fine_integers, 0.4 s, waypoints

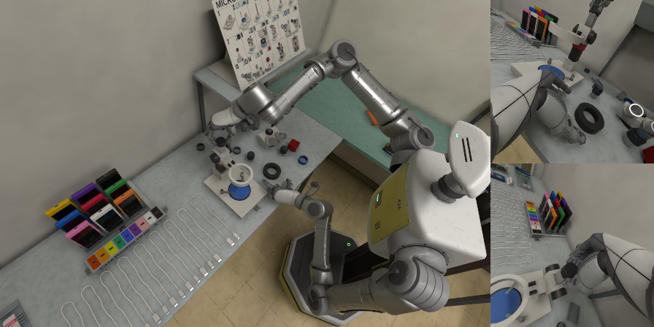R 737 -40 268, 2 1 -100, 93 37 3, 28, tips 15 29 134, 26 74 135, 7 73 135, -11 44 66. L 495 -88 49, 40 -77 -50, -89 -46 -1, 64, tips 10 4 134, 16 -106 135, 7 -47 80, -11 -44 71. Base. Camera 501 491 995, 13 -54 -83, -94 -34 7
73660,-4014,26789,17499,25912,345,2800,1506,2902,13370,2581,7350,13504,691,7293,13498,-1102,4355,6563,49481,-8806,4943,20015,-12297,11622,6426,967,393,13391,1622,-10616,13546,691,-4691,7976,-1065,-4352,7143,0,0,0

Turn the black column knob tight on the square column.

73700,-3905,26799,25680,17521,297,1334,1611,4820,12851,2449,6438,13298,655,6263,13172,-1105,4506,6164,49516,-8805,4909,20022,-12301,11614,6402,1022,423,13392,1636,-10594,13582,688,-4691,7986,-1066,-4347,7098,12,11,0
